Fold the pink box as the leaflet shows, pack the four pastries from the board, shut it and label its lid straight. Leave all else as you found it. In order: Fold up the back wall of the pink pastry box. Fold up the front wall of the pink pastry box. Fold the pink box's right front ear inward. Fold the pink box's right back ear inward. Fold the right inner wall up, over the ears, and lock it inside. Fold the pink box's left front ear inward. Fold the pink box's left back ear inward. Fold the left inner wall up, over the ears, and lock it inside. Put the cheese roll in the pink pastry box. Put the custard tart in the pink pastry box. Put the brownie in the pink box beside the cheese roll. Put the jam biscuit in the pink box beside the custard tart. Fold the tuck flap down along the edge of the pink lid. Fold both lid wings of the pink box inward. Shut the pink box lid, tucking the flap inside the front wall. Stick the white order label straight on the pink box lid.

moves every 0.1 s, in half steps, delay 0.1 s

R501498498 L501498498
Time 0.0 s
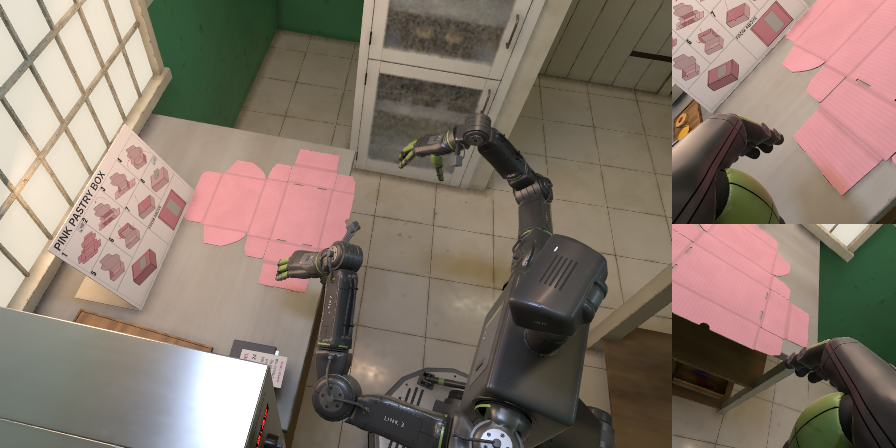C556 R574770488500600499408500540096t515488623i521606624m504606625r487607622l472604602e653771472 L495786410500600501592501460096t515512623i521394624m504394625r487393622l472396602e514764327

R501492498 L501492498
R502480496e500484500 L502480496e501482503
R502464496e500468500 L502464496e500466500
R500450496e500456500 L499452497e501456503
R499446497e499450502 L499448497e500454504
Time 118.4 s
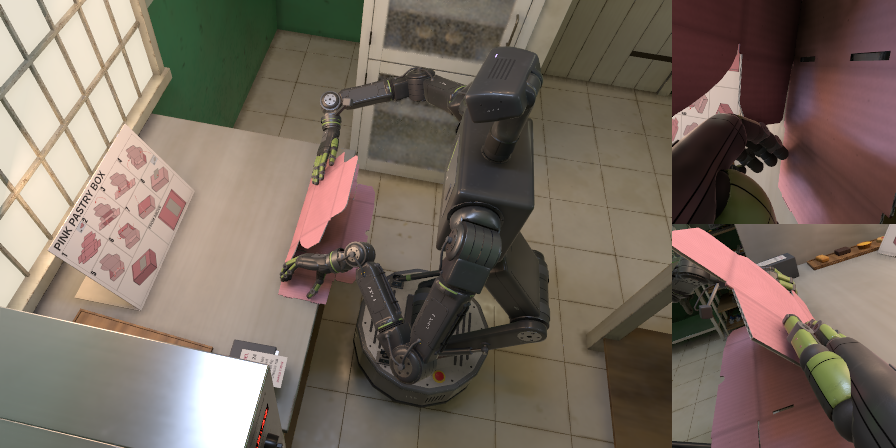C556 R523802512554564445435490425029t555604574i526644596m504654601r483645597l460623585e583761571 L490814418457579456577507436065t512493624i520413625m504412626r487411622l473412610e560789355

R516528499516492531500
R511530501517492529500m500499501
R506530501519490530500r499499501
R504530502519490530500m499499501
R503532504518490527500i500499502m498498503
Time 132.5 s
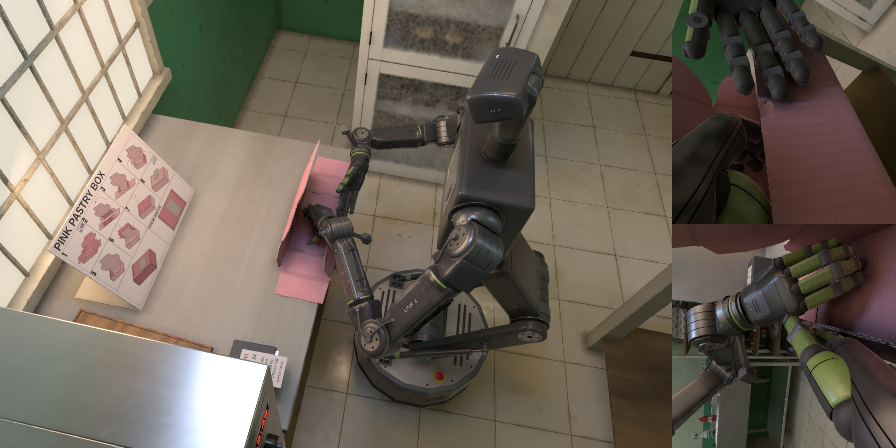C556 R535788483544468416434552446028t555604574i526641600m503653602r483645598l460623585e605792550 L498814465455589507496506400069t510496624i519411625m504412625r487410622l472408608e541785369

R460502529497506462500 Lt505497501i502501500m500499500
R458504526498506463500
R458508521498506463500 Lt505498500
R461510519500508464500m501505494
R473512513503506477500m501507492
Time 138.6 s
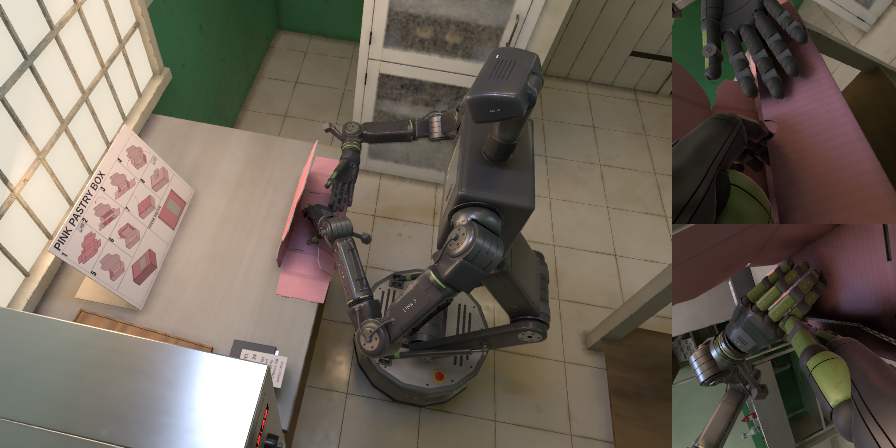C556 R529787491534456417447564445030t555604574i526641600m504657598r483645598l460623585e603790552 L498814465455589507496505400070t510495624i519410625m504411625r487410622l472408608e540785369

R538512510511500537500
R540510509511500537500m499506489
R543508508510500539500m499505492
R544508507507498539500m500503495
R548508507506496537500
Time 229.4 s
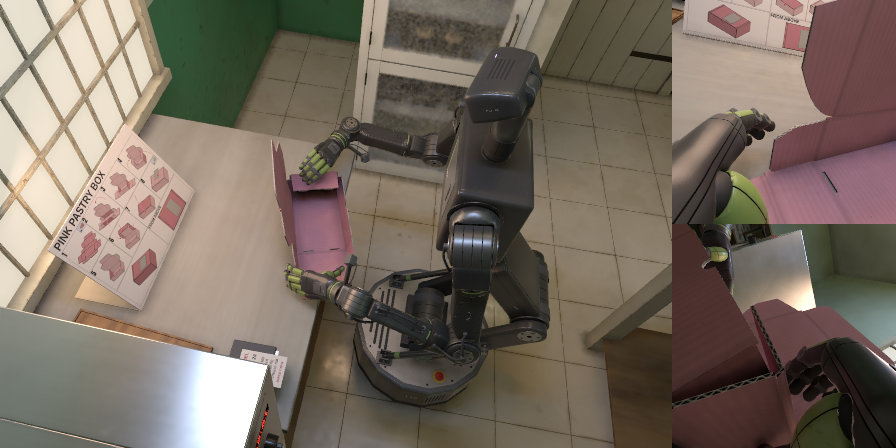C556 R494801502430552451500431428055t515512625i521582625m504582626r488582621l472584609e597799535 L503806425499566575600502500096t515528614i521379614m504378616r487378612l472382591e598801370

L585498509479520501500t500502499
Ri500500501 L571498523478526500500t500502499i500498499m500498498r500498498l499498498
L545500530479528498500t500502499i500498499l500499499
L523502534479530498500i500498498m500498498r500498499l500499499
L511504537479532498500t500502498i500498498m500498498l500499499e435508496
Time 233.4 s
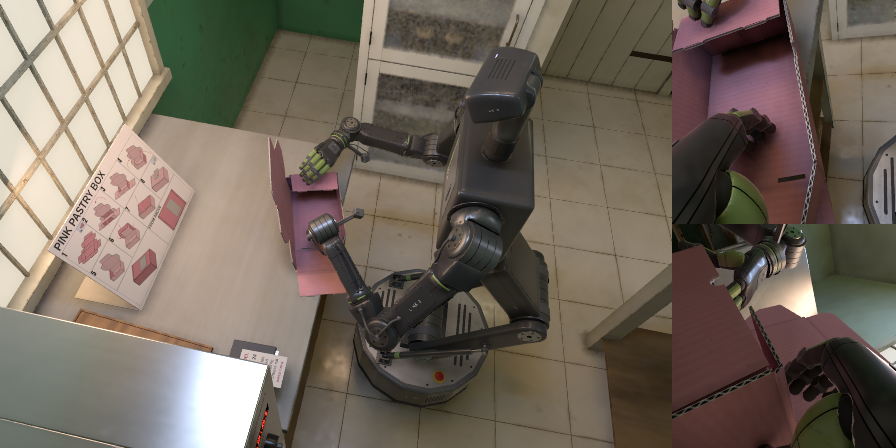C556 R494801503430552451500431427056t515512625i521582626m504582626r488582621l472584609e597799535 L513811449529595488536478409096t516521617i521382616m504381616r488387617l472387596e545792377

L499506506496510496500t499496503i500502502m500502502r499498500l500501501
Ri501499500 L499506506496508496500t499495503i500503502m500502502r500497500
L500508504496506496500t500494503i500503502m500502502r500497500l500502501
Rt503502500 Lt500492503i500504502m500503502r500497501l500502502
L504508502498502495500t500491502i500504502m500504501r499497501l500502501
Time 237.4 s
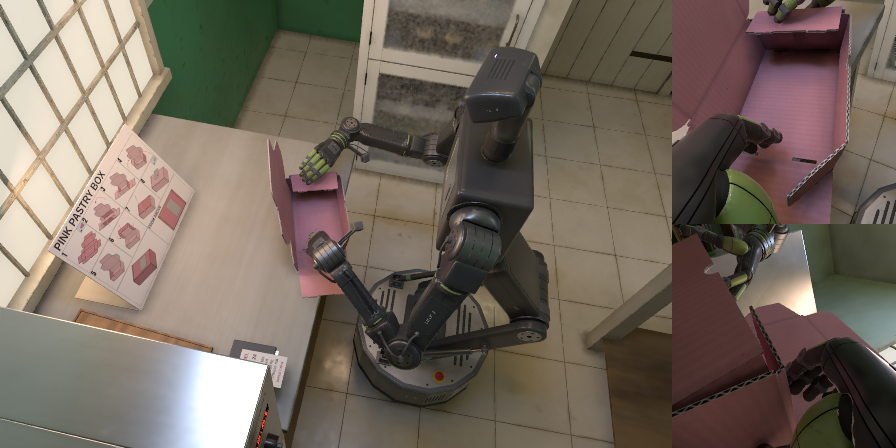C556 R494801503430552451500431428055t515512624i520582626m504582626r488582621l472584609e598799535 L514804438537590521566491425096t515518620i521392623m504388622r488387618l472390599e561795365

L497488470515466497500
Ri501500499 L497488470517466497500
L498490472517468497500e558512496
L497494474515468497500
Ri500499500 L497496476515466497500
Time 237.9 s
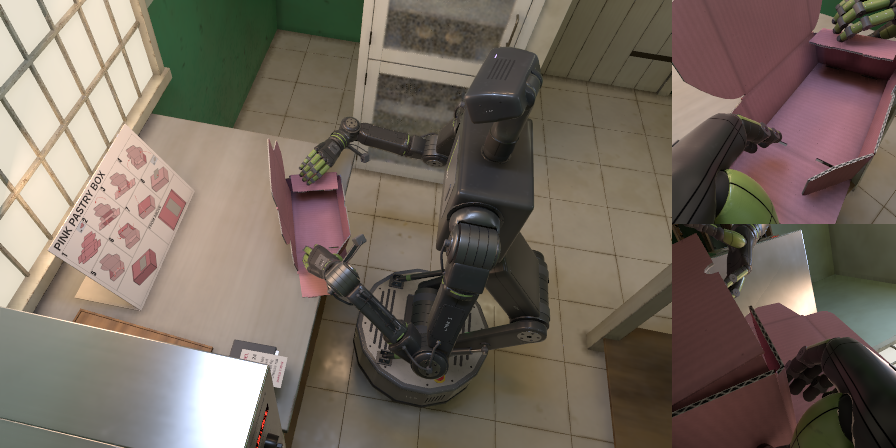C556 R494801503430552451500431428056t515512624i522582625m504582626r488582621l472584609e597799535 L512801431529584546586498449096t515519619i521391623m504387622r488386618l472389598e576797362

L496496478516466499500
L496500478516466499500
L495502479514466498500t500503498i501490494m500495497r500496497l500496497
Ri500499501 L494502481514466498500t500510495i500483488m500487490r500488491l497487487
L492504485514466498500t501516489i500482486r500484487
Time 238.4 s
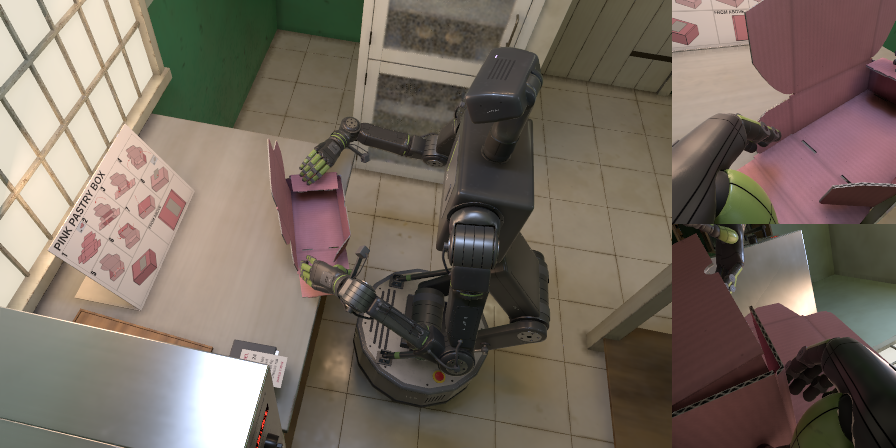C556 R494801503430552451500431428056t515512624i521582625m504582626r488582621l472584609e597799535 L510801426512575565598503480096t515523618i521383619m504382618r488382615l472384594e592800366

L487506491514466498500t499512490m500489491e547512549
L480510499513466500500t499506494i500494494e539512556
Ri499500500 L472516511514466503500t500502497m500496497l500497496e528508541
L468518519513470502500e516504526
L478510512509482500500e506502514
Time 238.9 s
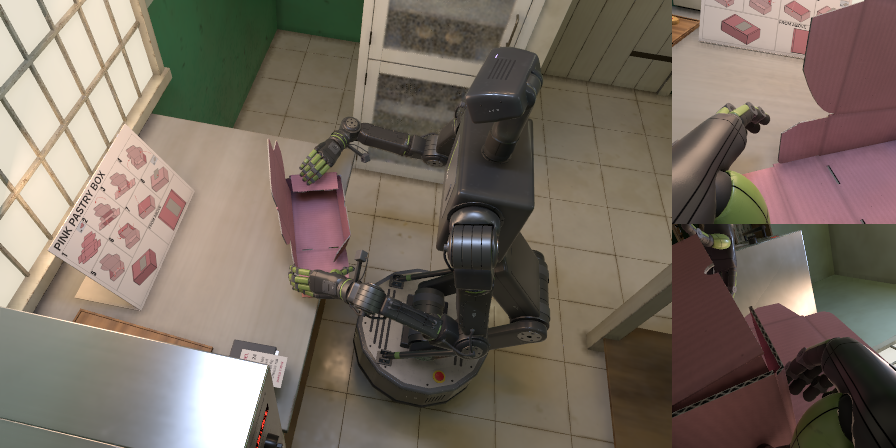C556 R494801503430552451500431428056t515512624i520582626m504582626r488582621l472584609e598799535 L503804427489565575599503511096t515535607i521371608m504371609r488370605l470378587e601802377

L492502503e502500505
L500500500500498500500e502500501
Ri501499500
hold
Ri501499499
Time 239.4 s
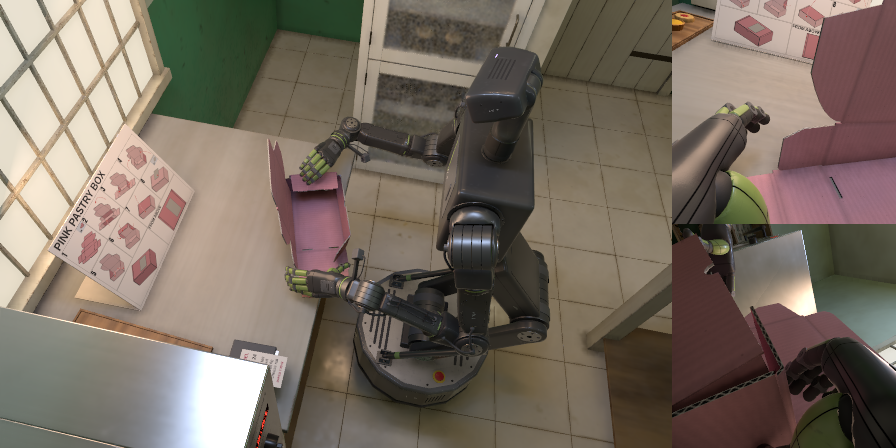C556 R494801503430552451500431428056t515512624i521582626m504582626r488582621l472584609e598799535 L501804428487564576599503515096t515536607i521371608m504370609r488370605l470377586e602802378

hold
L498500499
hold
hold
hold
L500506513499494497500l499498497e501502507
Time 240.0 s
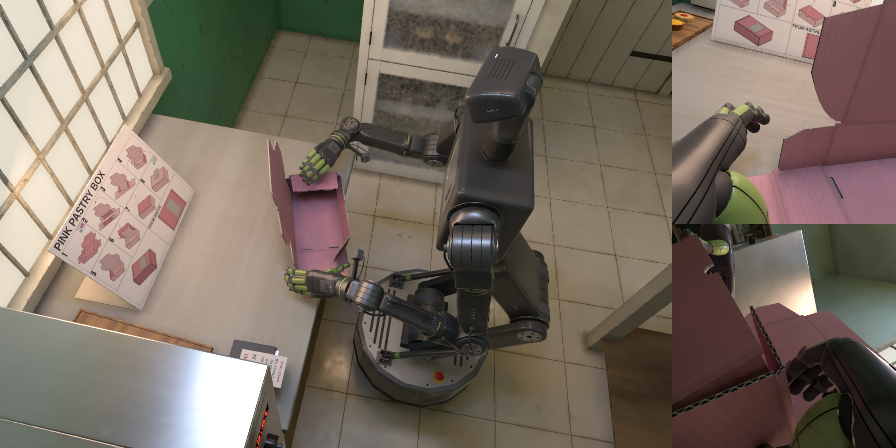C556 R494801503430552451500431428056t515512624i521582625m504582626r488582621l472584609e597799534 L501804428487564576599503515096t515536607i521371608m504370609r488370605l470377586e602802378

Ri500500501 L499514529501490494500e502504514
L501514534503490495500e502504514
L500512531502490496500e500502509
L499508529e499502511
Ri500499500 L499502524499496502500t500499501i500501501r500502502l500499499e498502513
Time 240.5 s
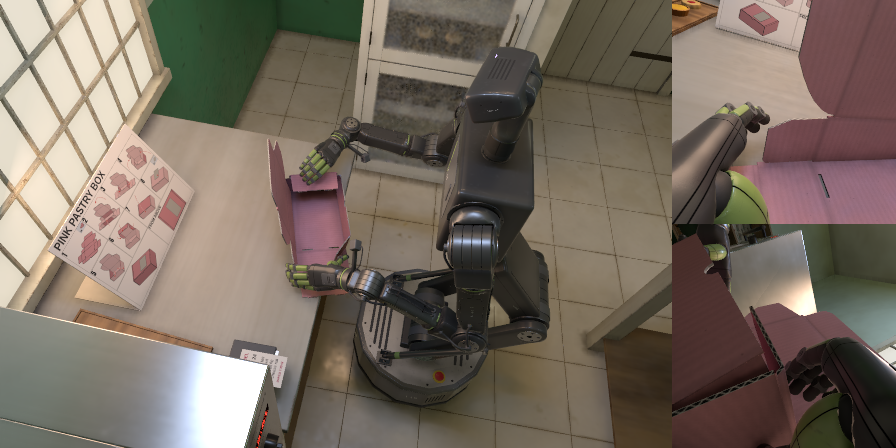C556 R494801503430552451500431428056t515512624i521582626m504582626r488582621l472584609e598799535 L501808436483564575597499523096t515536607i521371608m504370609r488370605l470378587e602803381

L502500514t500496503i500503502m500501501e499502502
L503498504500498500500t500497503i500505504m500505504r500504504l501501502e498500490
L503496499t500496503i500502502m500501501e497496485
L503496499500498500500t500491506i500505503m500503501r500505504l501504504e497496483
L504496497t500481510i500510505m500505502e497496483
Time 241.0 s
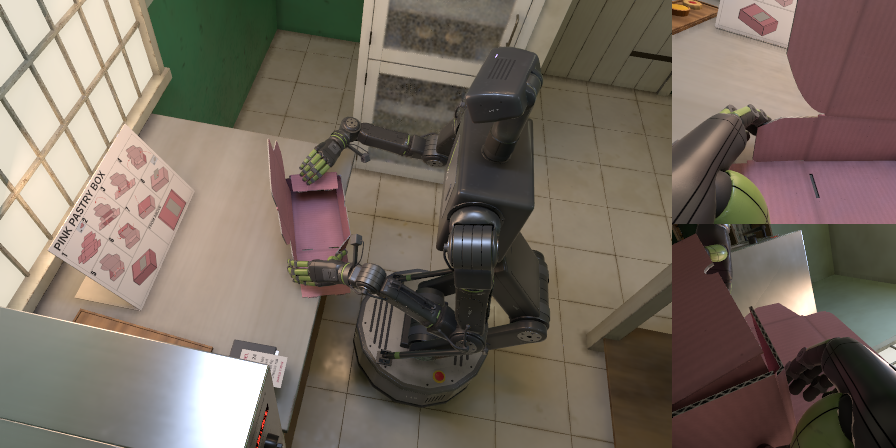C556 R494801503430552451500431428056t515512624i521582626m504582626r488582621l472584609e597799535 L501807438481564574597500525096t515530611i521375611m504373611r488375609l471380589e601803379

L504496497t501477511i500513506m500507503r500504503l501503503e498498486
L503496499500498500500t501481508e501498494
L503496499t501486505i500507503m500504502r500503502l500502502
Ri500499499 Lt500490503i500506503m500504502l500502502
L504498500500498500500t500491502i500506503m500504502r500503502l500503503e498498490
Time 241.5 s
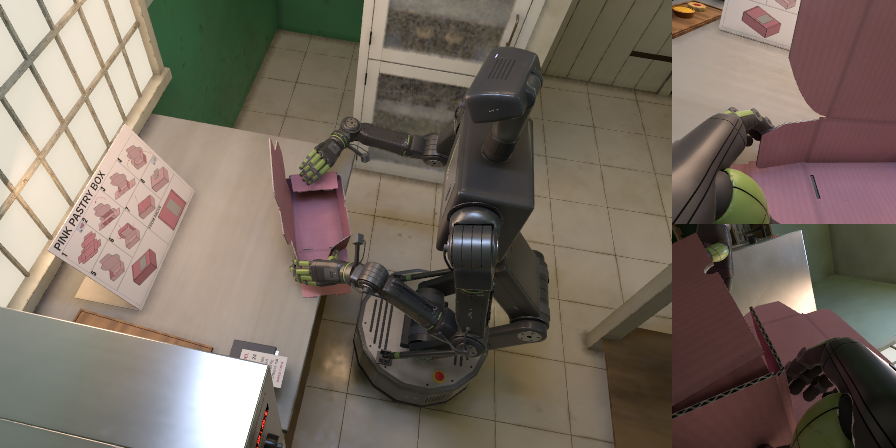C556 R494801503430552451500431428055t515512624i521582625m504582626r488582621l472584609e597799535 L502807437480564574597500526096t516504624i521388617m504382615r488380613l472383592e601802377

L504496500t500491501i500507503m500505503r499504503l500504503e501498489
L503496499t501491500i500507503m500505503r499505504l500504504
L503496499t501493500i500507503m500505503r500505503l500504503
L503496499500498500500t500494500i500506503m500505503r500505503l500504503
Ri500500501 Lt500495501i500506503m500505503r500504502l500504503
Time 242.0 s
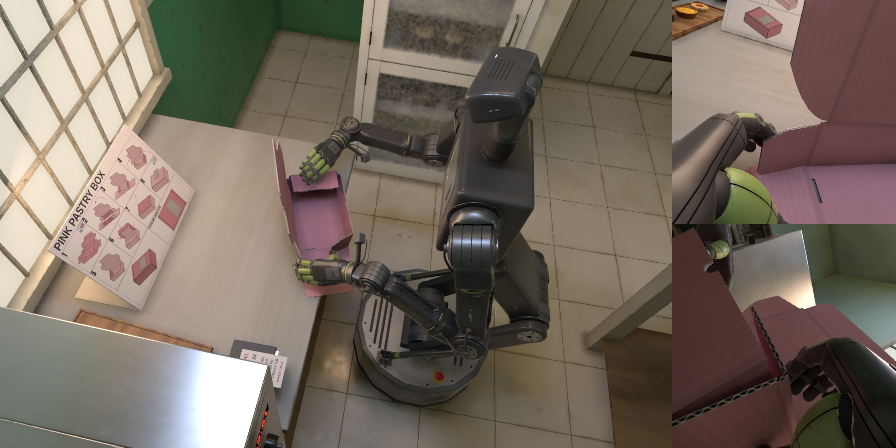C556 R494801503430552451500431428056t515511624i521581625m504582626r488582621l472584609e597799535 L502806437479564574596500528084t516492625i520397622m504389619r487386618l472390598e602802376

Lt500492502i500511506m500510506r500509504l500507505
Lt500528495i501488498m500497502r500499500l500499500
Li501484495r500498499
Ri501500500 Li501483493r500496498
Li500496498
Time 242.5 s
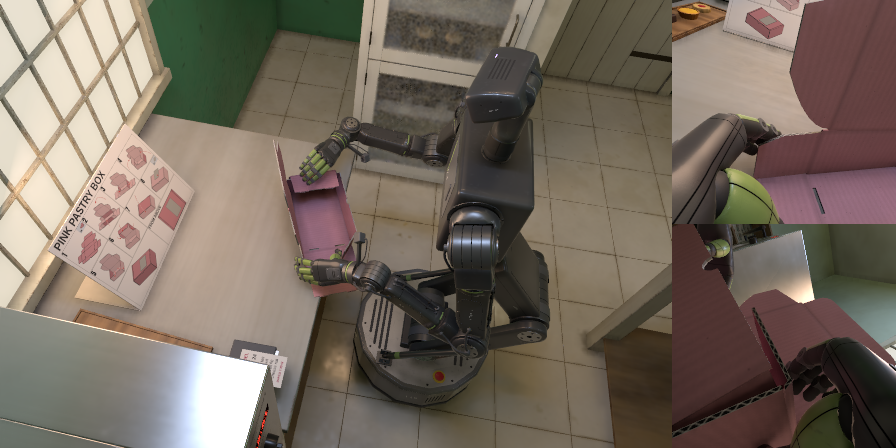C556 R494801503430552451500431428056t515511624i521582626m504582626r488582621l472584609e597799535 L503806437479564574596500528096t516515621i521386620m504388623r487388619l472390599e602802377

Rt501501500 Li500502501
hold
Ri500499500 L501498498t500503498i500500499m500497498r500497498l500498498
L501500489504500502500
L499500479508500502500t500503498i500496497m500495497r500495497l500496497
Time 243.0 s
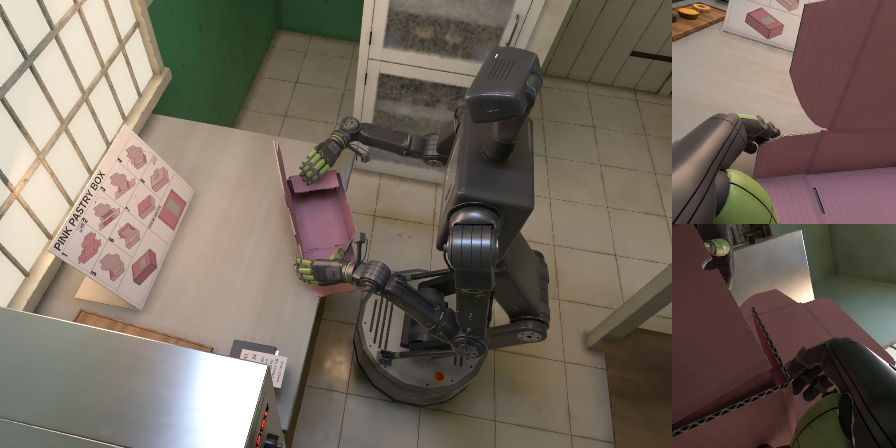C556 R494801503430552451500431428056t515511624i522582626m504582626r488582621l472584609e597799535 L502806436478563574596500528096t516520619i521387620m504386621r487386617l472389597e602801376

Ri499499500 L499500475508500502500t498503498m500497498
L502500474507500504500t500504498i500495497m500495497r500495497l500496496
L501500476509500505500t499505498r500497498
L500500478510500503500t499505497i500495496m500495496r500495497l500496496
L502500479508500502500t499504497l499496497
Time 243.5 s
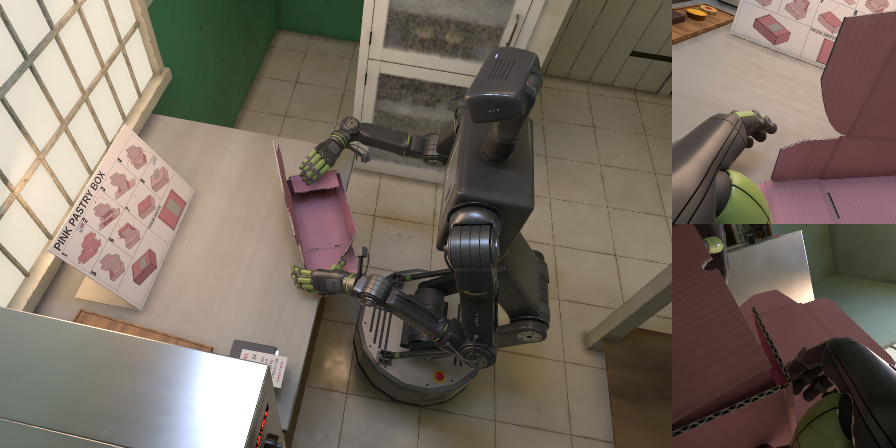C556 R494801503430552451500431428056t515511624i521582626m504582626r488582621l472584609e597799535 L502806430477556579596501528096t514526616i521380616m504379617r487379613l472385594e605798368

L504500479508498502500t500504497i500496496m500496496r500496496
L508500484510498503500t501504497i500497498r500497497l499496495
L512500490510500503500t501504496i500495496m500495496r500495496l498494494
L514500494510500503500t501504496
Ri501499499 L518500496510498503500t501505495i500495495m500495496r500495496l499496495
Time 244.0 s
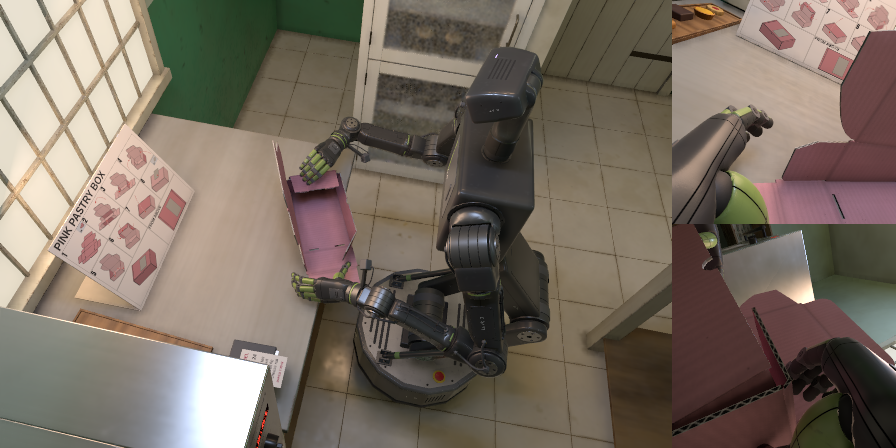C556 R494801503430552451500431428056t515511624i521582626m504582626r488582621l472584609e597799535 L505806426475549584596500528096t515533610i521374610m504373611r487373608l470377586e610794362

L523500503511494501500l499498497
L528500512511490501500
L529500526506482501500t500501499l500499500e562504576
L526500538502472501500e570506618
Ri500499501 L510500543502468501500
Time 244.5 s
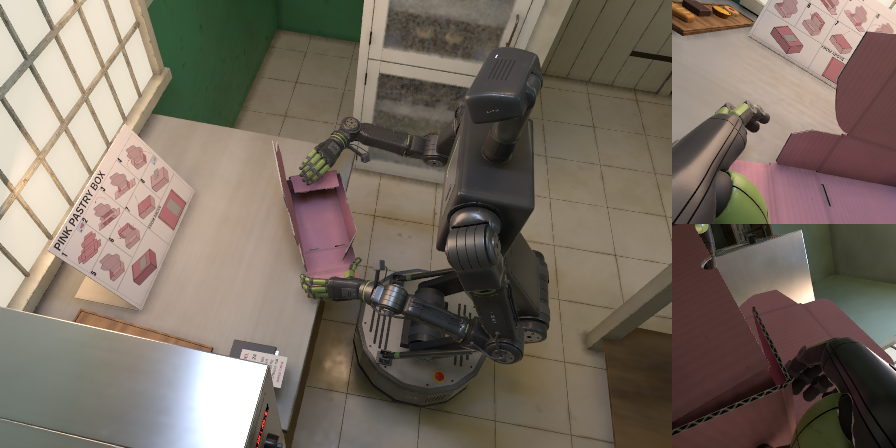C556 R494801502430552451500431428056t515511624i521582625m504582626r488582621l472584609e597799534 L511806431462542582591499542096t515536606i521371607m504370609r487369605l469375584e624794378

Rt500501500 L491502540500472500500e530502639
L468502524500488500500e480518557
Rt499500500 L451500509500506500500e435534465
L449500494500516500500l499498498e420532419
L455500491500516500500e421518413
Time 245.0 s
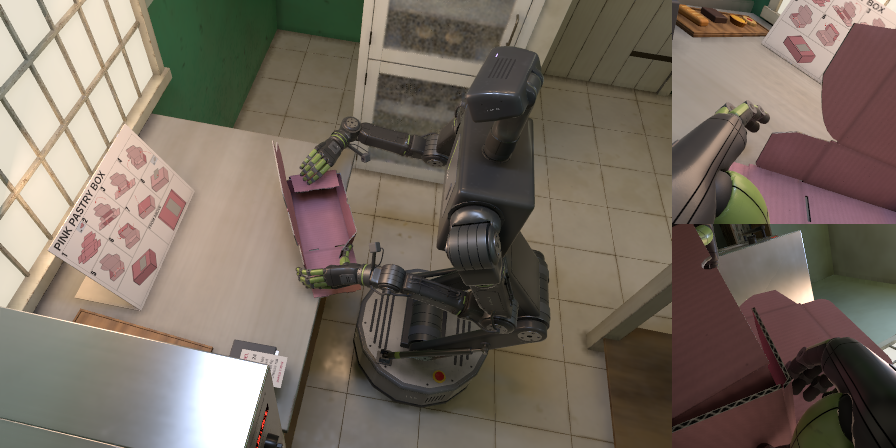C556 R494801503430552451500431428055t515512624i521582626m504582626r488582621l472584609e598799535 L503806437457542580588499548096t515536606i521371607m504370609r487369605l470376585e617799386

Ri500499500 L461500494500516500500e426510424
L462498496500516500500e430504435
L462498496500516500500
L465500498500514500500
L479500498500508500500
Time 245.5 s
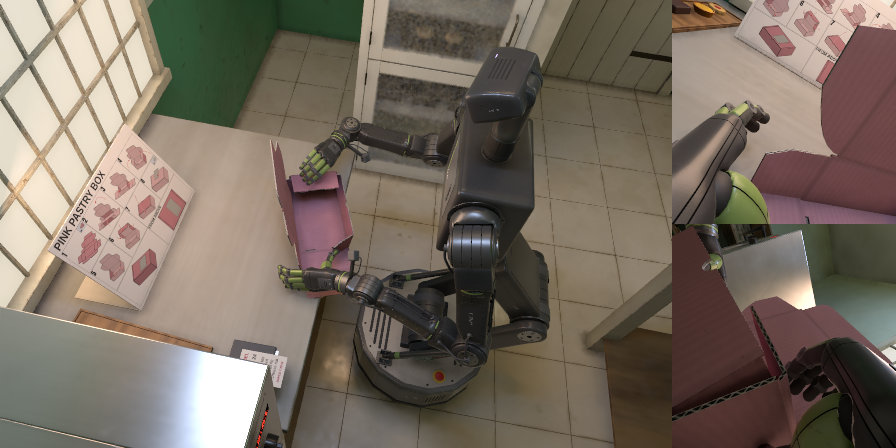C556 R494801503430552451500431428055t515512624i521582626m504582626r488582621l472584609e598799535 L492806436470542586594499534096t515536606i521371607m504370609r487369605l469375583e597800368

L494498499
hold
L502498501
hold
hold
Ri500500499 Lt500499501i500501502
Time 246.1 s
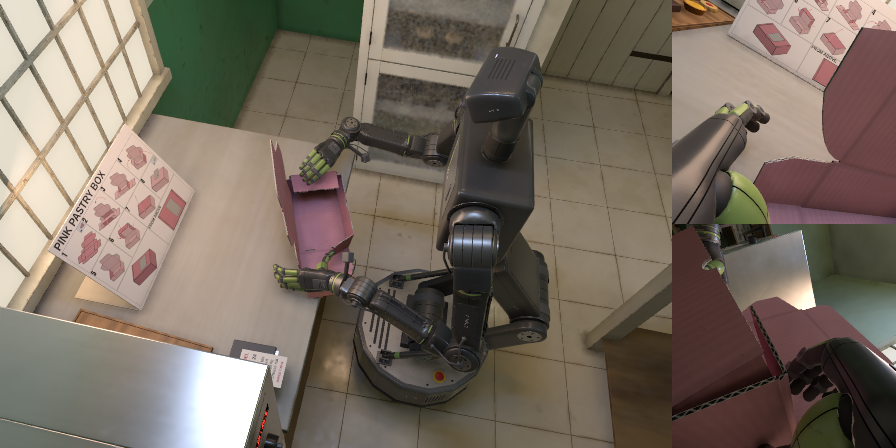C556 R494801503430552451500431428055t515512624i521582626m504582626r488582621l472584609e598799534 L491806436470542586594499533096t515536606i521371607m504370609r487369605l469375583e596800367

Lt502495505i500506507m500503503r500502501
Lt500488511i500514513m500510509r500507506l501503504
Lt499481514i500520514m500516513r500515512l501507508
Lt499482511i500519510m500519512r500517513l502515515
Ri500499501 Lt500487506i500511505m500515508r500512508l502516514
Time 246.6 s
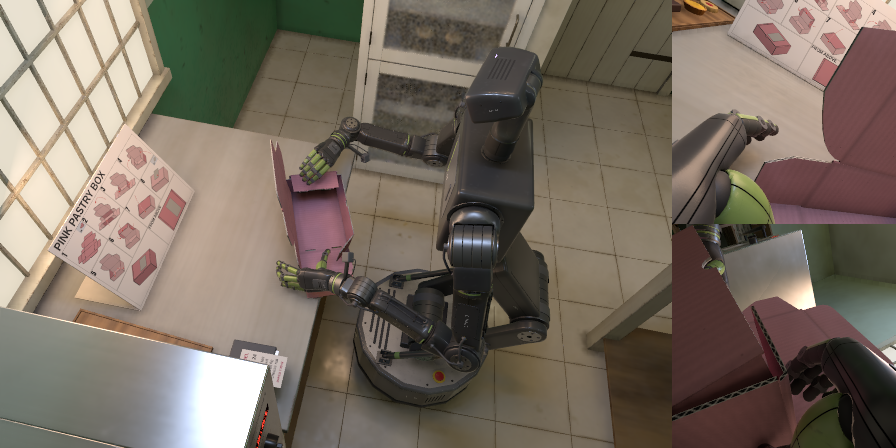C556 R494801503430552451500431428055t515512624i521582625m504582626r488582621l472584609e597799534 L491806436470542586594499533096t515519620i521390622m504385621r487383616l470383592e596800367

Lr500510505
Ll501507504
Ll500503502
hold
hold
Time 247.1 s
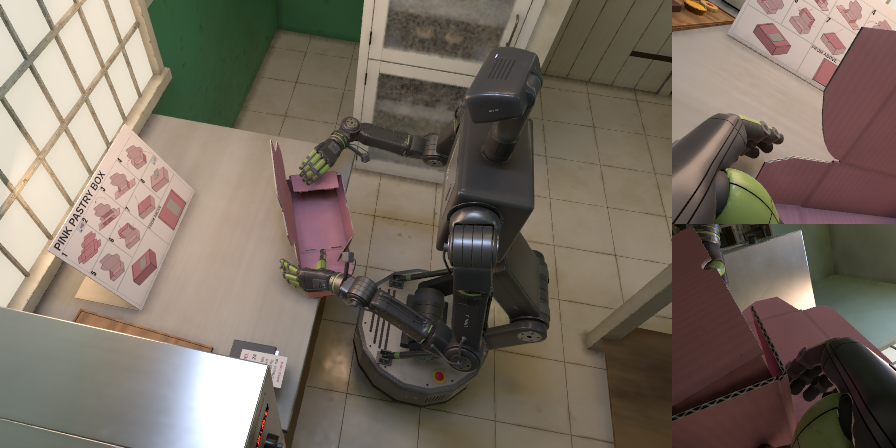C556 R494801503430552451500431428055t515512624i521582626m504582626r488582621l472584609e598799535 L491806436470542586594499533096t515512623i521394624m504394625r487392621l472395602e596800367

hold
L500498500497502501500t500497501i500504501m500503500r500503500l500502501
L501498498489508508500t500499501i500502501m500501500r500502500l500501501
L501496498479514514500t500498501i500502501m500502500r500503500l500501501
L500498496476516517500
L499496497476516517500t500497501i500503501m500503500r500503500l500502501
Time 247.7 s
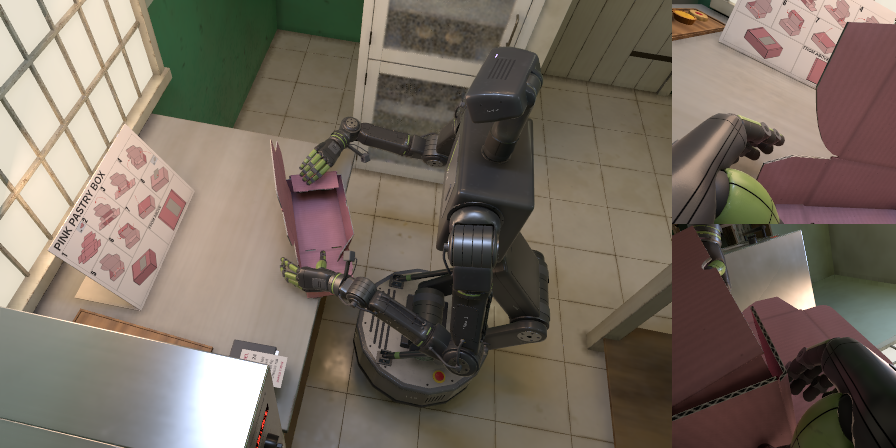C556 R494801503430552451500431428055t515512624i521582626m504582626r488582621l472584609e598799535 L492806436473549583596509526096t515510624i521396625m504396625r487396621l472397603e592797361

Ri500500499 L499496497476516517500
L501496498475518519500t500497500i500503500m500503500r500503500
L502498496475518519500t500493502i500502501l500501501
Rt501500500 L501498498478516518500t500498500m500502500r500502500l500500501
Ri501500501 L502502501481518520500t500496501i500502500m500502500l500502501
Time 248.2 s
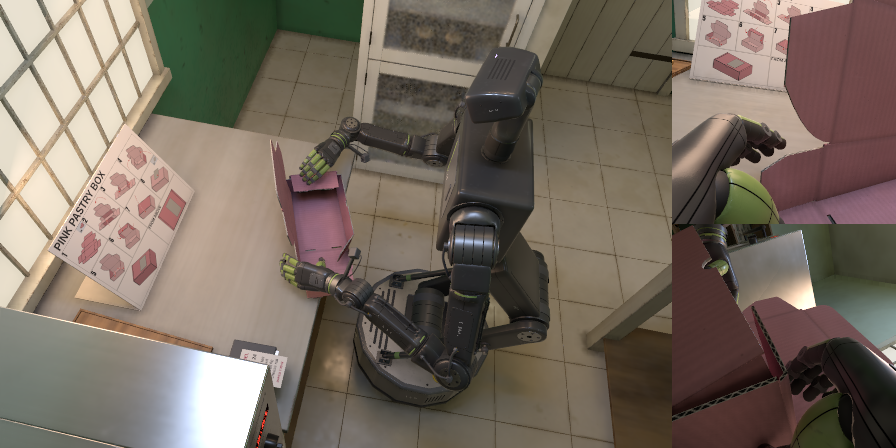C556 R494801503430552451500431428055t515512624i521582625m504582626r488582621l472584609e598799535 L492807434476563573595530506090t515504625i521400626m504399625r487399621l472399604e585792352

L504508506488522523500t500490501i500506501m500504500r500501500
L503512508497524523500t500499500i500499500m500502500
L503514508503524521500t500493501i500502501m500503501r500503500l500503501
L504510504503520517500t499503499i500499499m500502500
Ri500499500 L507510504504514511500t497493500i499505500m500504500r500505500l500503502
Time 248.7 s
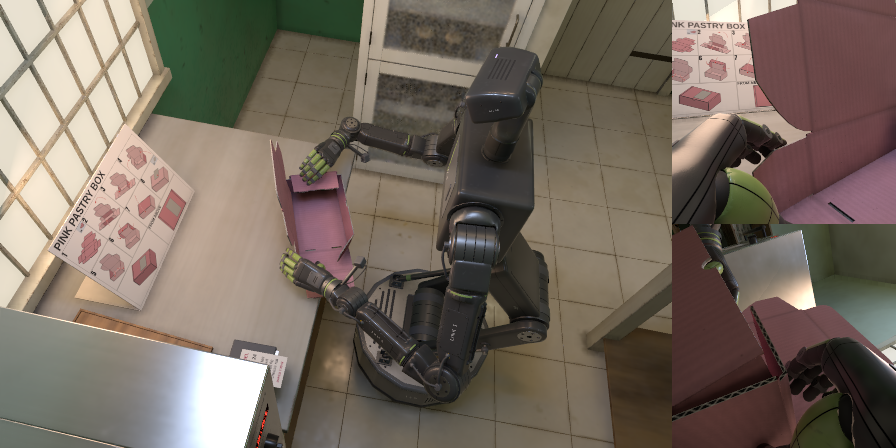C556 R494801502430552451500431428056t515512624i521582626m504582626r488582621l472584609e597799534 L492808436478563575586549485078t519496626i521403627m504403625r487402621l472402606e576783342

L507508504503512508500t496484500i499509501m500506500
L507508504503514508500t497473498i499516501m500509500r500505500l500504502
L504506504503514508500i500514501
Ri499499500 L505500503504512506500t500481495i500516498m500512499r500507500l500506502
L508498502504512506500t498523499i501493497m500498500r500503501l500502501
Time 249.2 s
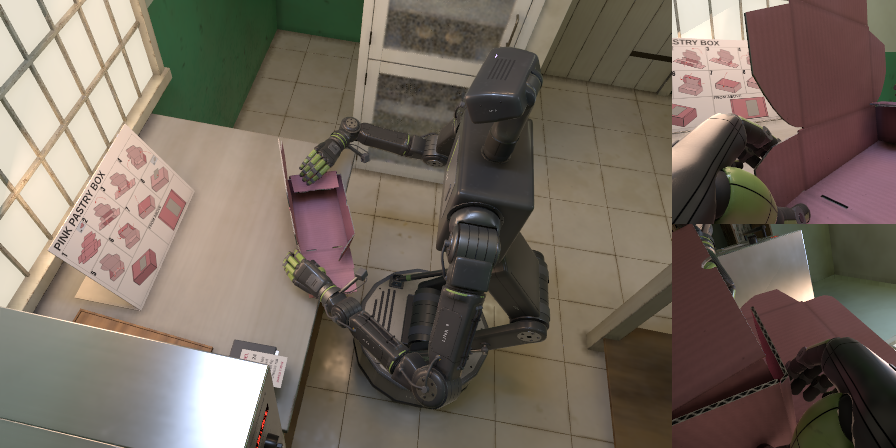C556 R494801502430552451500431428056t515512624i521582626m504582626r488582621l472584609e598799535 L494810437483559579579556475038t517470625i520419627m504414625r487408621l472407608e568777338

L508498502504512506500i501489497m500496500
Li501486498r500499500
L502502501499502502500t499514500i500496500
Lt498514500i500501501
Ri501499500 Lt497515499
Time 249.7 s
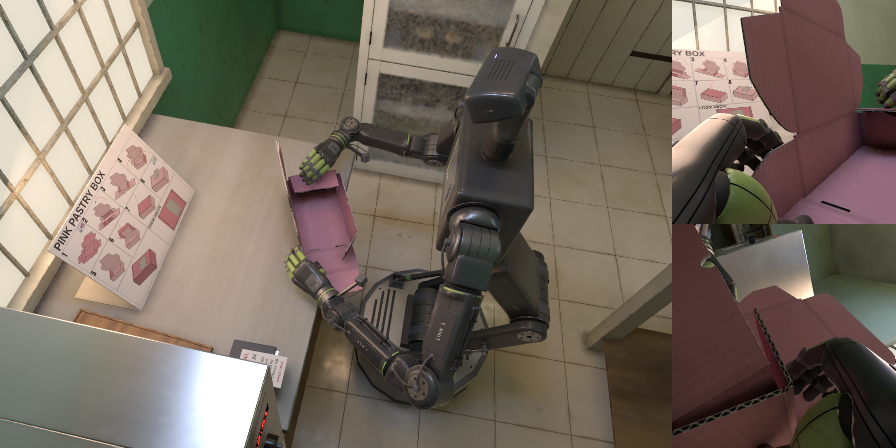C556 R494801503430552451500431428056t515512624i520582626m504582626r488582621l472584609e597799535 L495809437486557581575559471060t517486624i521409625m504412625r487411621l472409608e565774337

L502498501500500500500t497516499
Lt496517499
Lt496516499
Lt496515498
Lt495516498
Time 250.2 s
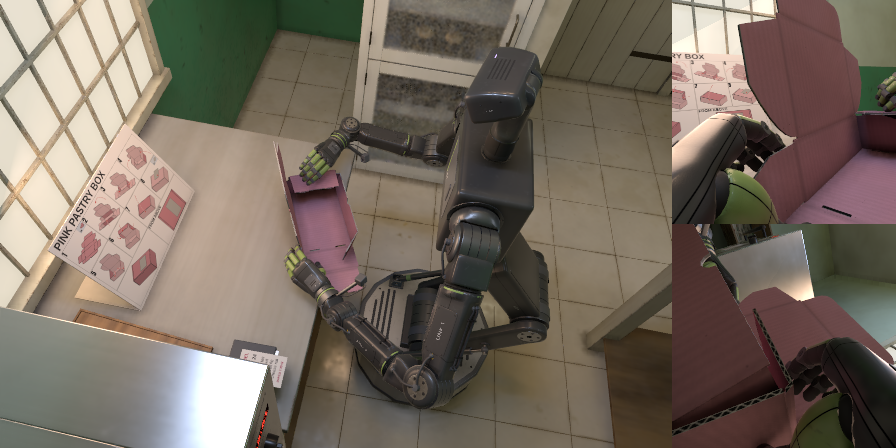C556 R494801503430552451500431428056t515512624i521582626m504582626r488582621l472584609e597799535 L494808437486556581575560471067t517493624i521411625m504412625r487411621l472409608e565774337

L505510498
R502496501 L507518499496500498500t495515498
L507520499t494515498
Ri500499499 L506520501
hold
Lt492518497
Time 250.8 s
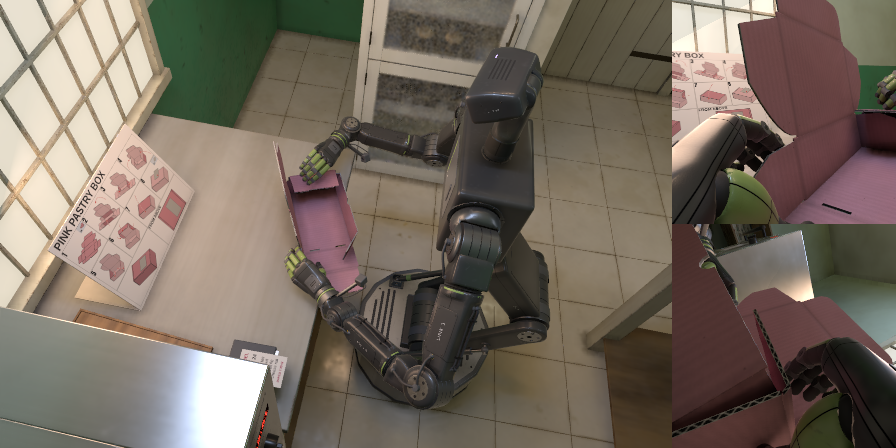C556 R494801503430552451500431428055t515511624i521582625m504582626r488582621l472584609e598799535 L495809437486557581575559471064t518491625i521411625m504412625r487411621l472409608e564774337

Ri500499500 Lt491518497
hold
Lt490518497
R499498502i500499501 Lt490518496
Lt490517496
Lt490515497
Lt490514498
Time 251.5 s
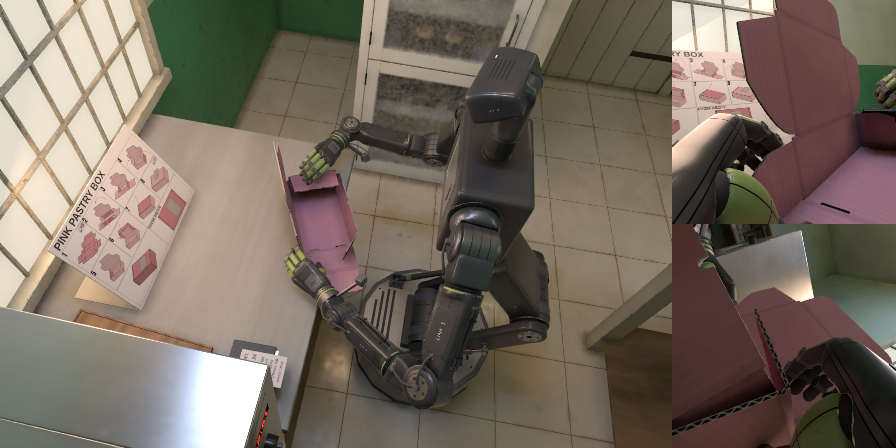C556 R494800503430552451500431428055t515512624i521582626m504582626r488582621l472584609e597799535 L495809437486557581575559471065t517492622i521411625m504412625r487411621l472409608e565774337

R498500499
L504514500t493509500m500501500r500501500l500501500
L504514500500502500500t497501502i500504500m500502500r500506500l500506501
L506514501499506502500t498492502i500508500m500504500
L505512503500508504500t499483500i500513500m500506500l500504500
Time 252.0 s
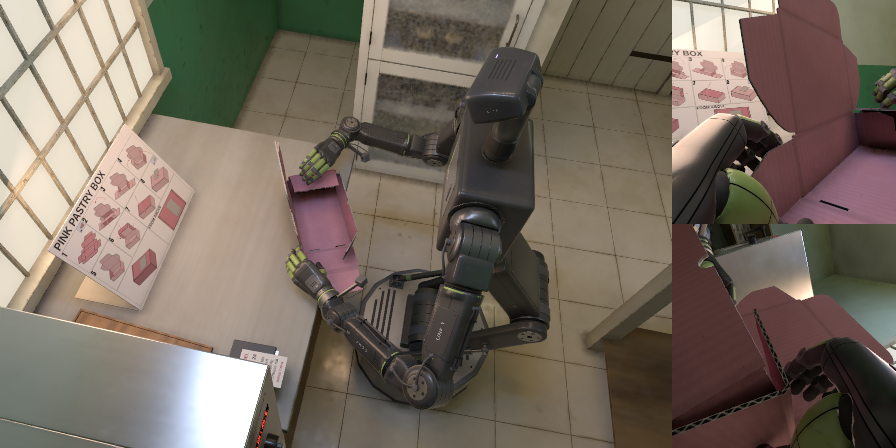C556 R494800503430552451500431428055t515511624i521581626m504582626r488582621l472584609e597799535 L496810437488557581575559469057t518485624i521413625m504414625r487415621l472414609e563773336

Ri500500499 L503510504502510505500t498487499
L503504504503510504500t498491498i500511499m500509499r500504500l500504500
L504500502503508504500t499497499i500508499m500509499r500511500l500510500
L504500500503508504500t499503500i500503500m500504500r500508500l500507500
L504498500503508504500t499512502i500495501m500496501r500499500l500498500
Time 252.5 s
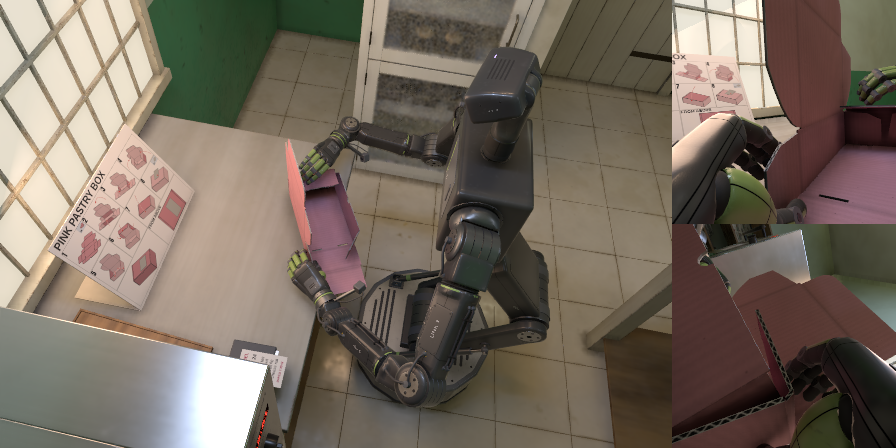C556 R494801503430552451500431428056t515511624i521582625m504582626r488582621l472584609e597799535 L496811437493555583570562465031t516472623i521427625m504425624r487425621l472423609e559771337

Ri500500501 L504498500501506503500t499517502i500490501m500492501r500491500l500492500
Lt499517501i500490500m500493500l501494500
Lt498518501r500495500l500496500
Ri500499500 Lt497519500l500497500
Lt496521500
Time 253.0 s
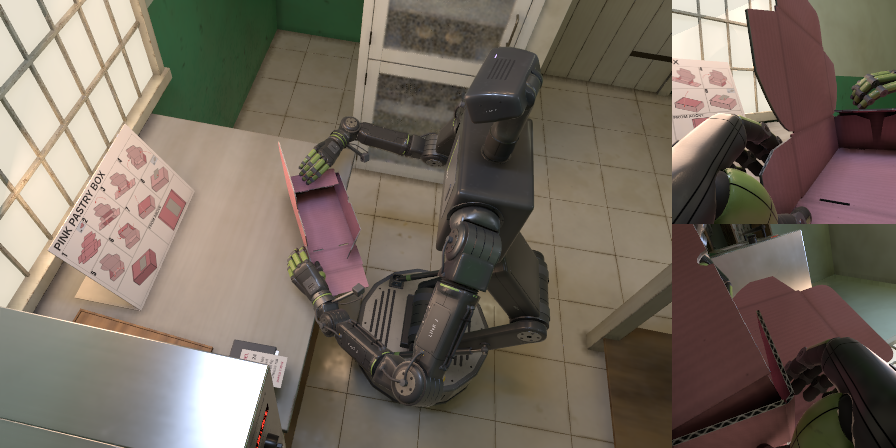C556 R494801503430552451500431428056t515512624i521583626m504582626r488582621l472584609e597799535 L497810437495554584568564463049t517480624i521416625m504416625r487416622l473414609e558770337

Lt496522499
Ri500498500 Lt495523499
L504508500498496495500i500502500m500501500r500502500l500502500
L504506500497486485500t496508501
L505506498494480477500t498497500i500505500m500502500r500503500l500503500
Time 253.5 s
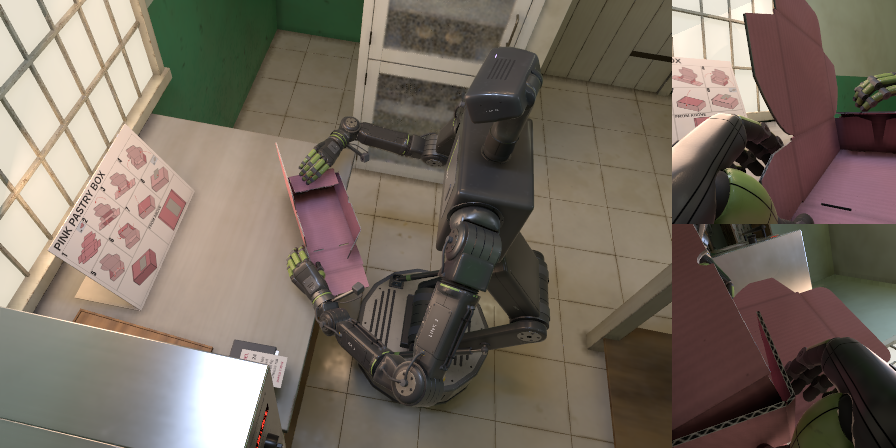C556 R494801503430552451500431428056t515512624i521582626m504582626r488582621l472584609e597799535 L496809438494555584572560466053t517485624i521417625m504417625r487417622l473415609e559770336

L507502499496478473500t499489499i500507500m500503500
L504496502497478474500m500504500r500503500l500503500
L502492501497478474500t500489498i500507499m500506499
L502492501497478474500t499507501i501500500m500503500r500503500l500503500
L504492502497478476500i500498500
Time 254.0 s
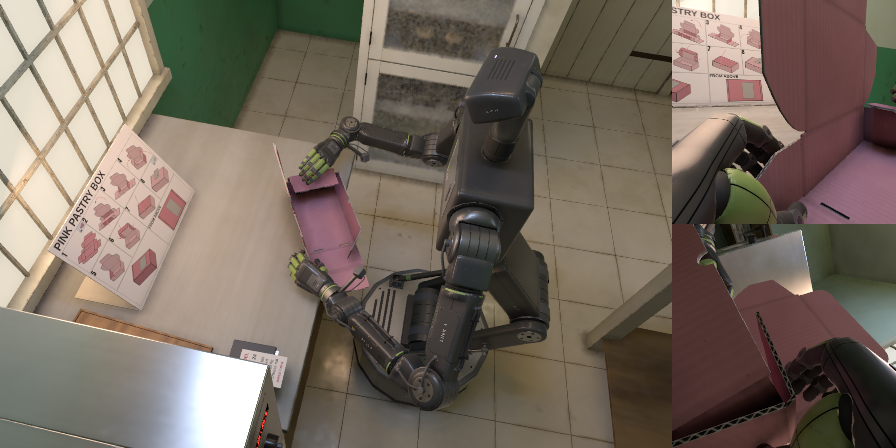C556 R494801503430552451500431428055t515512624i521582626m504582626r488582621l472584609e597799535 L497809437492559580590538481035t516474623i521426625m504423624r487421622l473419609e570777337

L502490501495478475500t499508502i500499501m500501501r500503500l500503500
L501490498496478473500
L503492499497478474500t500498500i500501500m499500500r500503500l500503500
L502494501497478476500t501492499i500504500m500502500
L500492500497478476500t500498500i500502500m500501500r500503500l500503500
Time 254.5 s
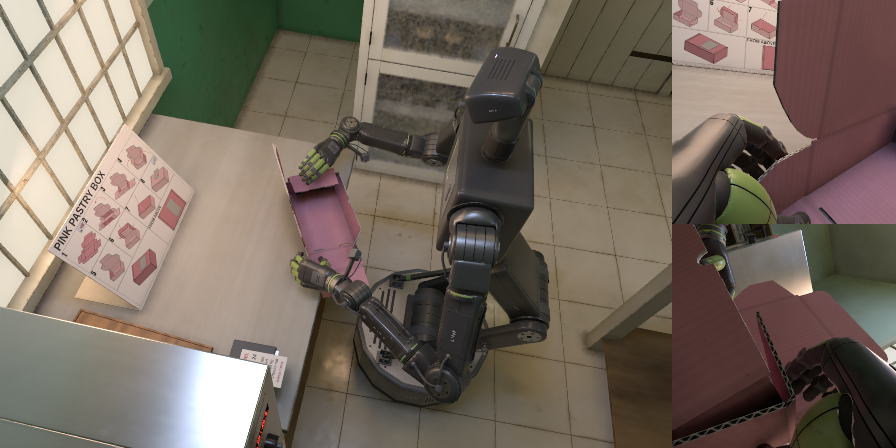C556 R494801503430552451500431428055t515512624i521582626m504582626r488582621l472584609e597799535 L497808437490564576599514500040t515480624i521425625m504424625r487424622l473423609e580788346

Ri501500499 L502492501497478474500t501494499i500504500m500503500
L502492501496478473500t500501500i500501500m500501500r500504500l499503500
L500490500495478475500t500495499i500504499m500502499
L500492500497480476500t500499501i500503500m500504500r500503500l500503500
L500494500497482479500m500505500r500502500l500503500
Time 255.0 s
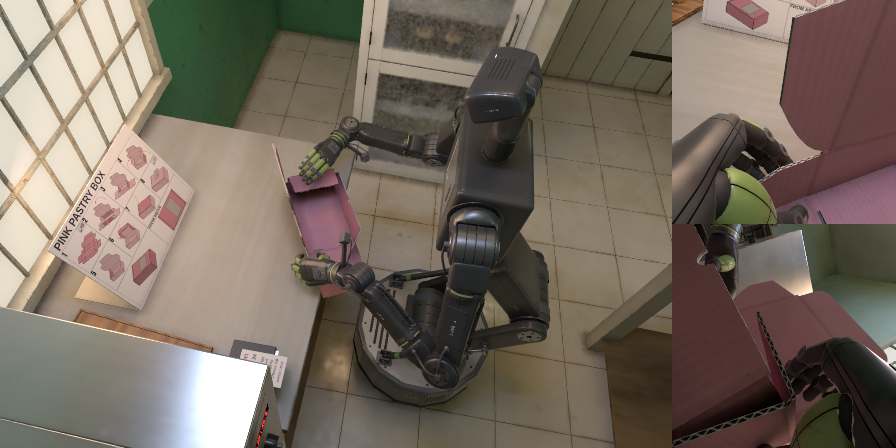C556 R494801503430552451499431428056t515512624i522582625m504582626r488582621l472584609e597799535 L497806437491568572597490521031t515475624i521430625m504427625r488429622l472427609e579795357

Ri500499501 L500494500497486485500t500498500i500504500r500504500l500505500
L500496500497494492500m500505500
L498498499499498497500t500495499m500501500r500505500l500505500
L498500499t499498500i500503500m500503500
Ri499499500 L498500499t499497500i500504500m500505500r500505500l500505500
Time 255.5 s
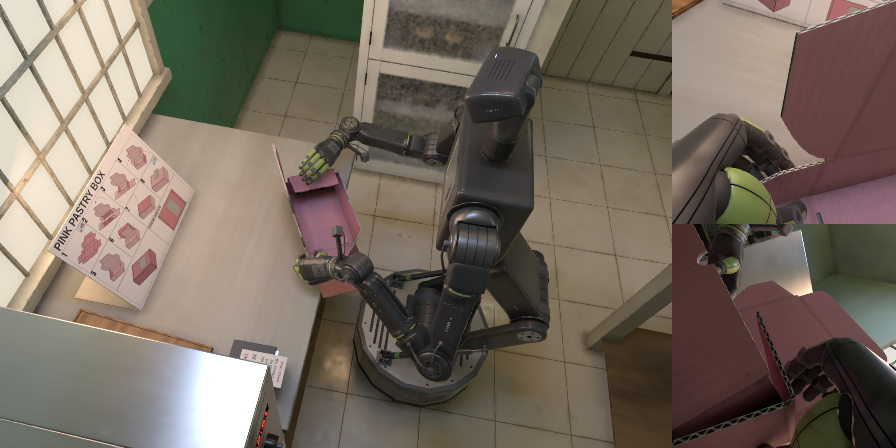C556 R494801503430552451500431428056t515512624i521582626m504582626r488582621l472584609e597799535 L496805436491570571595483528022t515471624i521434625m504433625r488435622l472433609e577797360

L498500499i500504500
L496500498t500497500i500504500m500505500r500505500l500505500
L496498498499500502500t500497500i500504500m500505500l500503500
Lt500497500i500504500m500505500r500504500l500504500
L500498500499500502500t500497500i500504500m500504500r500503500
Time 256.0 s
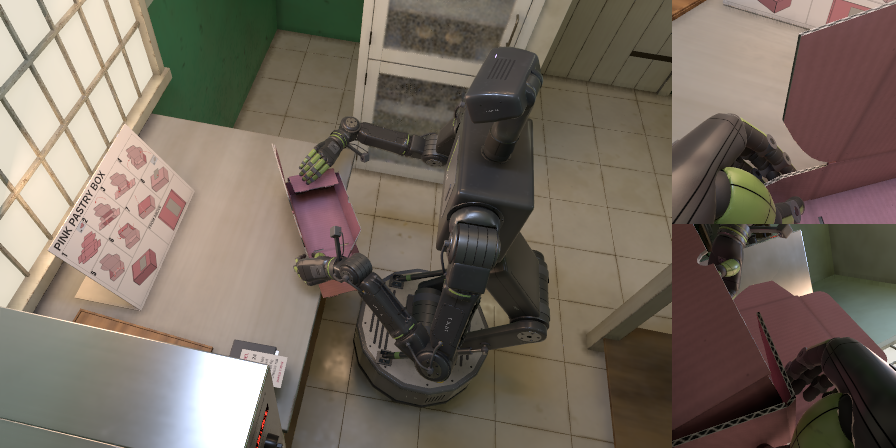C556 R494801503430552451500431428055t515512624i520582625m504582626r488582621l472584609e597799535 L496806436491570570595484528011t515467624i521441625m504441625r488441622l472439609e576796360

Lt500497500i500505500m500505500r500505500l500506500
Ri501499500 L502498501499500502500t500496500i500505500m500505500r500505500l500506500
Lt500496500i500505500m500505500r500505500l500505500
L502500501501500503500t500496500i500505500m500504500r500504500
Lt500496500i500502500
